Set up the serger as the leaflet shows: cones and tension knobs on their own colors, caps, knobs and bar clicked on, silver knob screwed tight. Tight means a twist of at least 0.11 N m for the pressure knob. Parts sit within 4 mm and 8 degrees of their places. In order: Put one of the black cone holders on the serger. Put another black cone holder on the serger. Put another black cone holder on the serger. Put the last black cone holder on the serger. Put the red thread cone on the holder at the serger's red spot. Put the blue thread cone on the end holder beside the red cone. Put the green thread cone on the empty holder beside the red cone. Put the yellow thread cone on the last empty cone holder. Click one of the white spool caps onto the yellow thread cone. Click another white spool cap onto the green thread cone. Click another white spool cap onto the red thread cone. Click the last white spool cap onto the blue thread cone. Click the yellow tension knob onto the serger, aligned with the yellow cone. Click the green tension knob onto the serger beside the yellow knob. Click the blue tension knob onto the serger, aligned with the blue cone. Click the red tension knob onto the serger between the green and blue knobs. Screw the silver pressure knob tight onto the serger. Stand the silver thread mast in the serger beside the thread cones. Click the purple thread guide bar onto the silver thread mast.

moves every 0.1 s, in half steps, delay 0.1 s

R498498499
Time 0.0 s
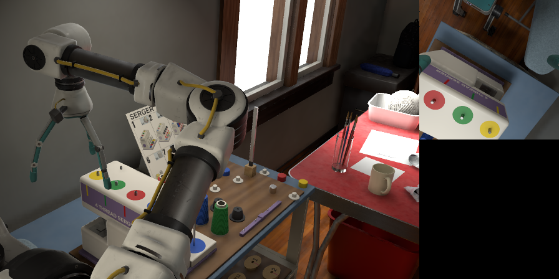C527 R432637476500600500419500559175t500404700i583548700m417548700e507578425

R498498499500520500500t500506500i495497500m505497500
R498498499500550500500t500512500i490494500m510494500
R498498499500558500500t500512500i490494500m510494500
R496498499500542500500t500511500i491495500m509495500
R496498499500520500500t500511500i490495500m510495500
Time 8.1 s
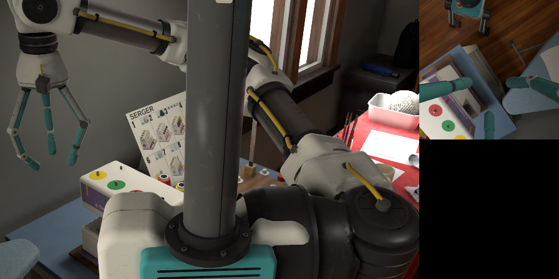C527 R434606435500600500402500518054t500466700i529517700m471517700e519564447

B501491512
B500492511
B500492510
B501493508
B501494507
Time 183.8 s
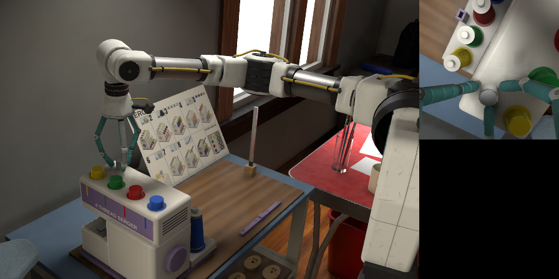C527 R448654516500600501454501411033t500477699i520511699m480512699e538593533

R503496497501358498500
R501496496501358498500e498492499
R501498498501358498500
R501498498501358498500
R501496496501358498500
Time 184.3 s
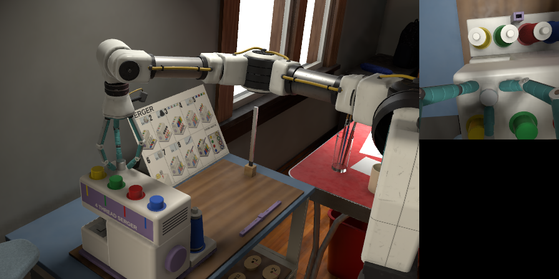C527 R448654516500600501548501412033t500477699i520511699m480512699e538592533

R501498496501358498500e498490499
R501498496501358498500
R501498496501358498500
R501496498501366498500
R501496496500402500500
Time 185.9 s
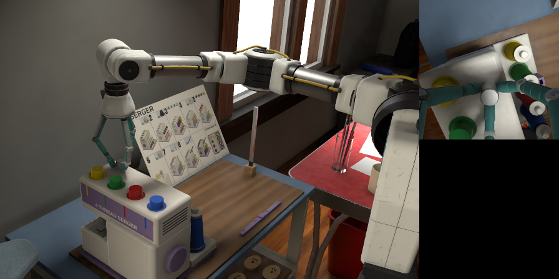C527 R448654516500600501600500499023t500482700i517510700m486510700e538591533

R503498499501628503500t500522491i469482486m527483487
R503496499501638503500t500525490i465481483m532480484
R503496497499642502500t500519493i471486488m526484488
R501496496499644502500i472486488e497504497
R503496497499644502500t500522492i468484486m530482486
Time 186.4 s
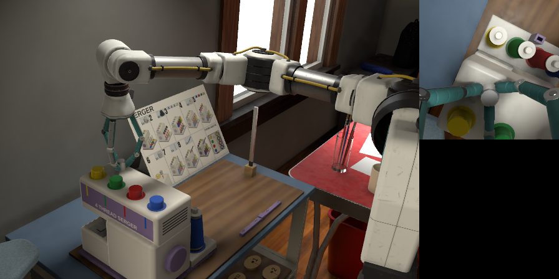C527 R448655516500600501559501419019t500484699i515508699m486508699e539592534

R501496496499644502500t500525490i465482483m533481483
R501496496499644502500t500528488i462480480m537479480
R502494494499644502500e497506497
R502494494501644503500t500527489i461480480
R502494494502644501500m536478481
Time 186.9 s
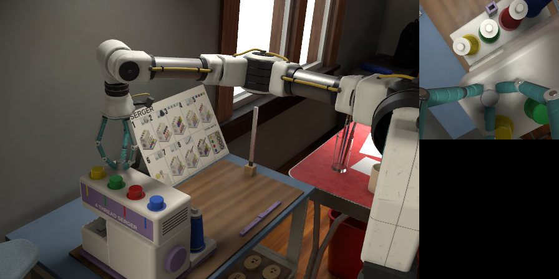C527 R448655516500600501464501407018t500485698i515508699m487509699e539593534

R502494494499644502500e495506496
R502494494499644502500
R500492494499644502500
R500492494499644502500e497502497
R500492494501644503500
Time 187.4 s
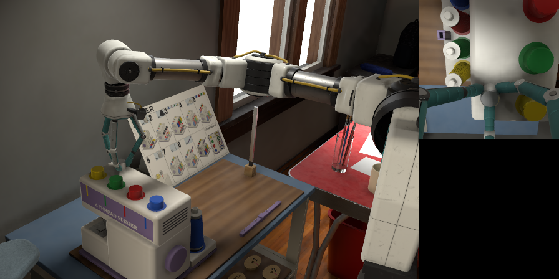C527 R448655516500600501402501480018t500485698i515508699m487508699e538595533

R500492496501644503500t500526489i461481480
R500492496501644503500
R500492496500644504500
R500492496500644504500e499510497
R499492497500644504500e501508498
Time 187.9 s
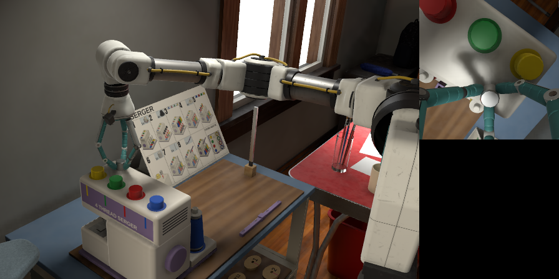C527 R449655516500600501430499571018t500485698i514508699m486508699e538597532

R499492497501644503500t500525490m538479480e500506496
R501492498501644503500e497506497
R501492498501644503500e497508497
R501492498501644503500e500512496
R501492498501644503500e498510495
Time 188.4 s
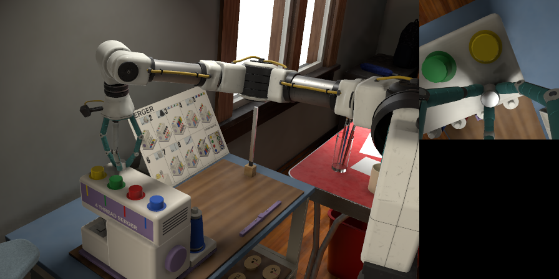C527 R448655516500600501521499598018t500485698i514508699m486508699e538599532

R501492498501636503500e498510495
R503492499501600503500
Ri460481480m538480480
hold
hold
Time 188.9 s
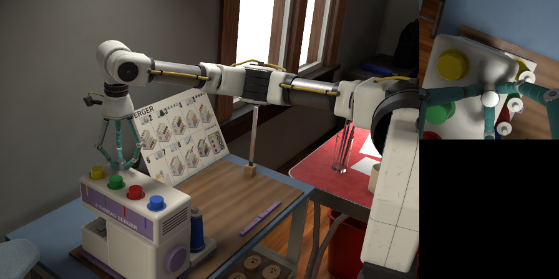C527 R448655516500600501575499566018t500486698i514508699m486508699e538601532

hold
hold
R503492499502498501500t500513496i479490492m520489492
R503492499500490500500t500501500i500500501m500500501
R503492499500474500500t500499500i501500500m499500500
R503494499501454498500t500499500i501501500m499501500
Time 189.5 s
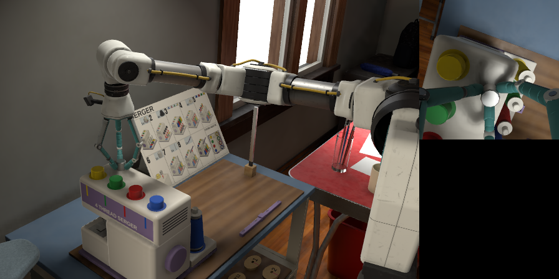C527 R448654516500600501572500569022t500483698i516509701m484509700e538600532

R503496497501420498500t500499499i501501499m500501499
R501498496501392498500t500499499i502501499m499502499
R501498496501370498500t500498499i503502499m498502499e501484503
R501498496501362498500t500498500i502501500
R501498496501360498500
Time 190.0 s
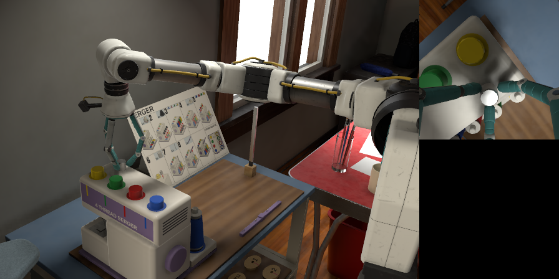C527 R448654516500600502510498600029t500480698i519511699m482511699e538598532

R501498496501358498500t500499501i502501500m498500500
R501498496501358498500t500498501
R501498496499358497500t500498501m499500501e502490501
R501498496499358497500t500498501
R501498496499358497500
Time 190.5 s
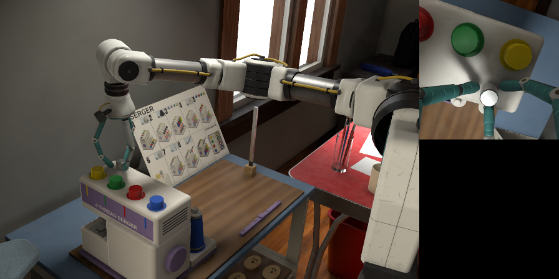C527 R448654516500600501423499563033t500478699i520512699m480512700e538596533

R501498496501358498500e501486503
R501496496501358498500
R501496498501358498500
R501496496501358498500
R501498496501358498500
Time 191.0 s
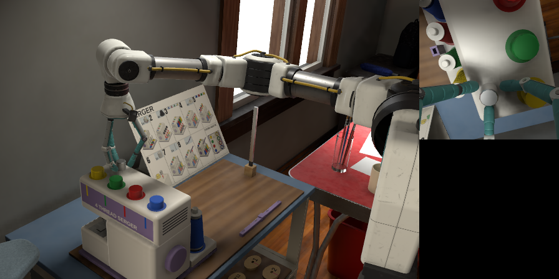C527 R448654516500600502404500470033t500477699i520512699m480511700e538594533

R501498496501358498500e500492500
R501498496501358498500
R501496496499358497500
R503498497501358498500
R503498499501358498500e500494500
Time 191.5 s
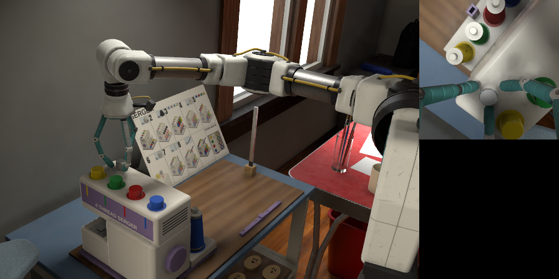C527 R448654516500600501472501404033t500477699i520512699m480511700e538593533

R501498498501358498500
R501496496501358498500
R501496496501358498500
R501498496501358498500e500496500
R501498496501358498500
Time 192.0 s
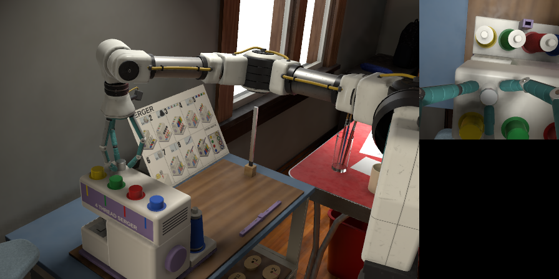C527 R448654516500600501564501424033t500477699i520512699m480511700e538592533

R501496496501358498500
R501496496501358498500e500496500
R501498496501366498500
R501498498500402500500
R501498498500444500500
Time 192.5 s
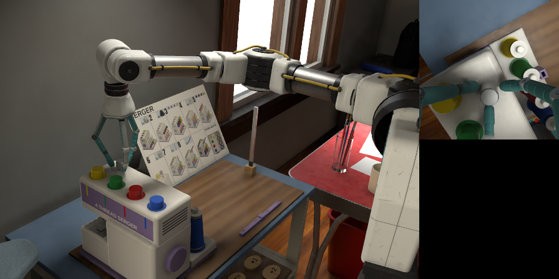C527 R448654516500600502600500506033t500477699i520512699m480511700e538591533

hold
hold
hold
hold
R503496497500504500500t500505500i496498500m505497500
R501496496500510500500i491495500
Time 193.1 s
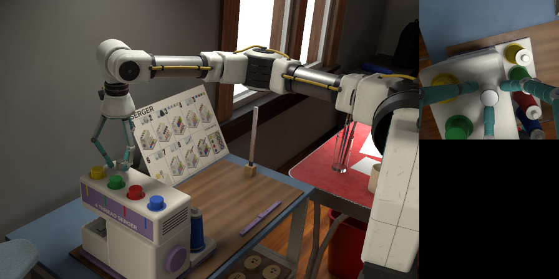C527 R448654516500600501599500515032t500478699i520512699m481511700e539591534

R501496496500520500500t500505500m505497500
R501498496500534500500t500505500i496498500m505497500
R501498496500566500500t500501500i499499499m502499499e499500497
R501498496499600502500t500511496i485492494m515491494
R501498496499626502500t500519492i473486488m525484488
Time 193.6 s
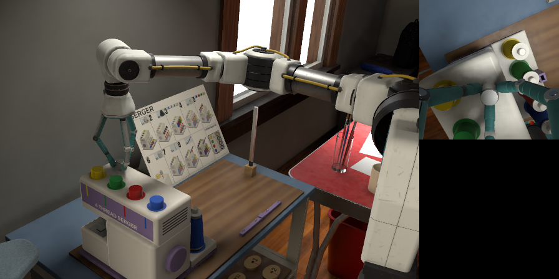C527 R448654516500600501599500483022t500483699i516508699m486510700e538591534

R501498496501638503500t500521492i471486488m526483488e498500499
R501496496501642503500
R501496496501644503500t500519493m525482488
R501496496499644502500t500522492i468485486m528480486
R501496496499644502500t500525490i465483483m532478483
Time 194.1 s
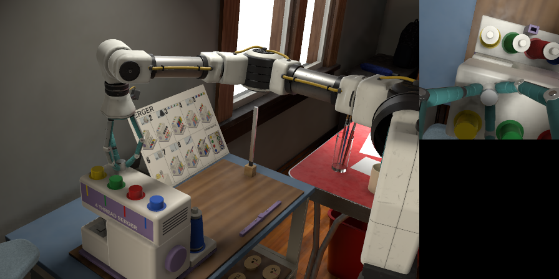C527 R448654516500600502542502409019t500484698i514507699m486509699e539592534

R501496496499644502500t500528489i462481481m535476481e497502497
R501496496499644502500
R501496496499644502500
R501496496499644502500
R501496496501644503500
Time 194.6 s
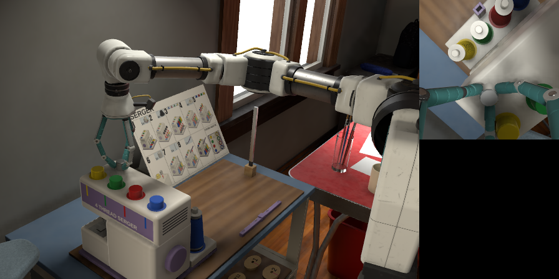C527 R448654516500600501446501416019t500484698i514507699m486509699e538593534

R501496496502644501500e498506495
R501496496502644501500
R501496496499644502500i462482481m535476480
R501496496499644502500
R501496496501644503500e499506497
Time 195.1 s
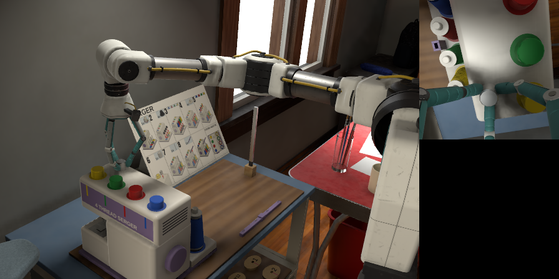C527 R448655516500600501400500499019t500484698i513508699m486509699e538595533

R501496498501644503500
R501496498501644503500
R501496498499644502500
R501496496499644502500e497506497
R503496497499644502500
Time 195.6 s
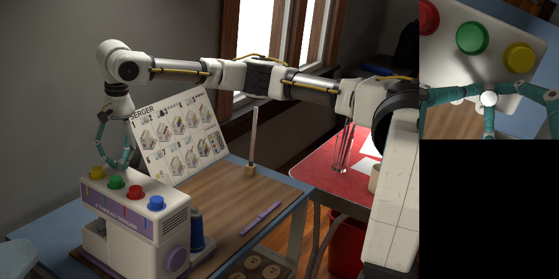C527 R448655516500600501445499584019t500484698i513508699m486508699e538597532

R503496497501644503500
R503496497501644503500
R503496497501644503500
R503494497499644502500e496512494
R501494496499636502500
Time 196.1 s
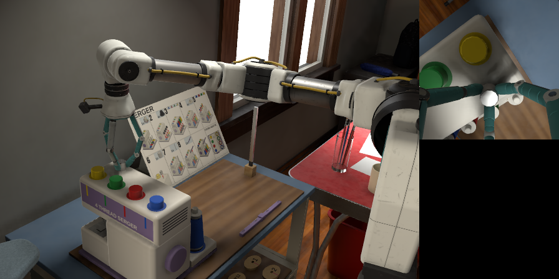C527 R448655516500600501540499591019t500484698i513508699m486509699e538599532

R501494496500600500500
Rt500524490i466484484m533478483
Rt500519493i473487488m526482487
R502494494502508501500
hold
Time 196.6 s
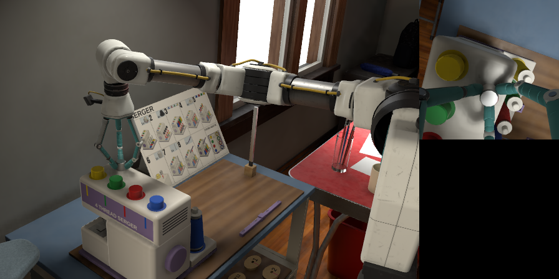C527 R448655516500600501575499566019t500484698i513508699m485509699e537600531

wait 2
Rt500520493i471486487m528481486
R503496497500496500500t500510497i485493495m515490495
R503496497500494500500t500500499i500500501m500500501
R501496496500482500500t500499500i501500500m499500500
R501496496500466500500t500499500i501501500m499501500
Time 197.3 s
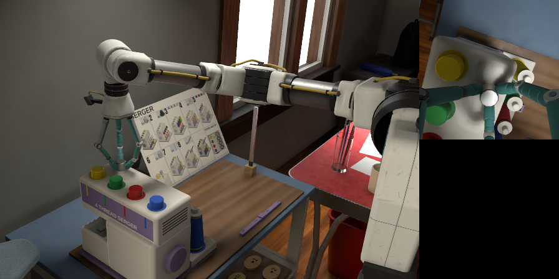C527 R448654516500600502575499567022t500483698i515509700m484509700e537600531

R501496496500438500500t500499500i501501499m499501499
R501498496501406498500t500498500i502501499m498501499e501486503
R503498497501382498500t500497500i503501499m497502499
R501498496501370498500t500498500
R503498499499366497500t500498500i503501500m498501500
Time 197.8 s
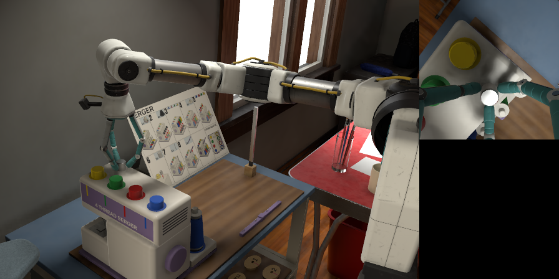C527 R448654516500600502529498596029t500479699i518511699m481511699e538598532

R501496498499364497500t500498501
R501496498499362497500e502488501
R501498496501362498500
R503498497501362498500
R501498496501362498500e501486503
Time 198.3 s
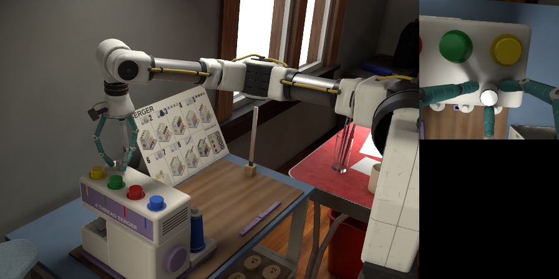C527 R448654516500600501440499580033t500477700i520512699m480511699e538596532

R501498496501362498500
R501498496501362498500
R501496496501362498500t500499500
R501498496499362497500
R501498498499362497500e501494498
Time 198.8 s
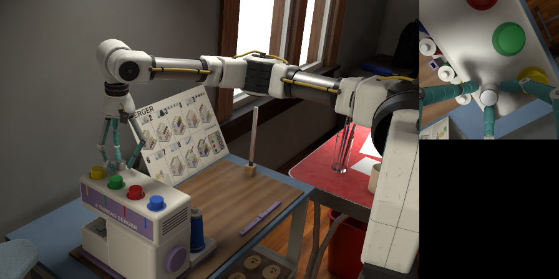C527 R448654516500600502400500497033t500477700i520512699m480511699e538595533

R501498498499362497500
R501496496501362498500
R501498496501362498500e500490500
R501498496501362498500
R501496496501362498500
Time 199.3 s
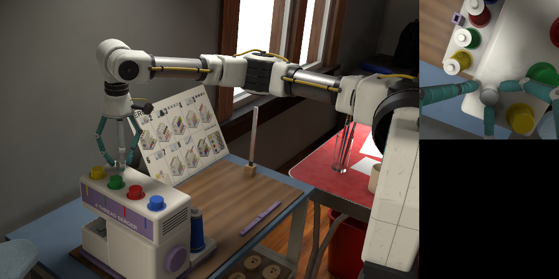C527 R448654516500600501445501416033t500476700i520512699m480511699e538593533

R501496496501384498500
R501496496500426500500
R501498496500464500500
hold
hold
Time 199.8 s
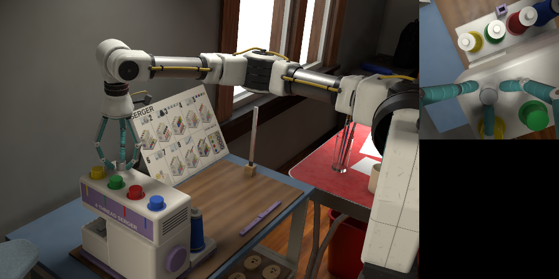C527 R448654516500600501503501400033t500476700i520512699m480511699e538593533

hold
R501496496500504500500t500503500i499499501m502499501
R503496497500510500500t500509500i494496501m506496501
R501498496500520500500t500503499i497498499m503498499
R501498496500532500500t500512496i484491494m516491494
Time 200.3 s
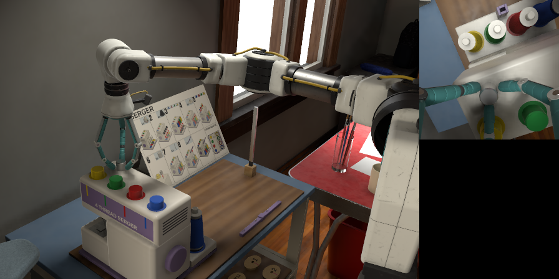C527 R448654516500600501499501400024t500481700i516509700m484509700e538593533

R501498496502562501500t500522492i474485488m527485488e499500497
R501496496501594503500t500530488i465480482m535479482
R501496496501618503500i465481483m533479483
R501496496499628502500m532478483e499506497
R501496496499630502500t500527489
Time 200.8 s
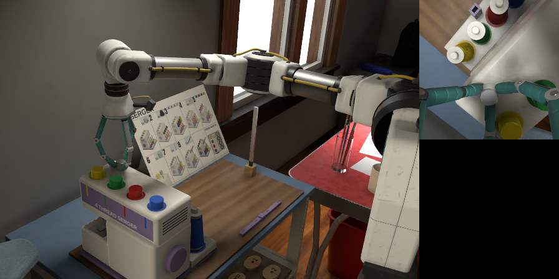C527 R448655516500600501442501418019t500484698i514508698m487509698e538593533

R501496496499632502500
R501496496501632503500e499506497
R501496496499632502500
R501496496499632502500
R501496496499632502500e497508497
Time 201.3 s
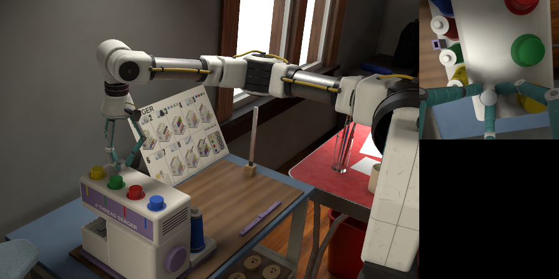C527 R448655516500600501400500496019t500484698i514508698m487509698e538595533

R501494496501632503500
R501494496502632501500m532477483
R501494496501632503500e497508497
R501494496499632502500
R501494496499632502500
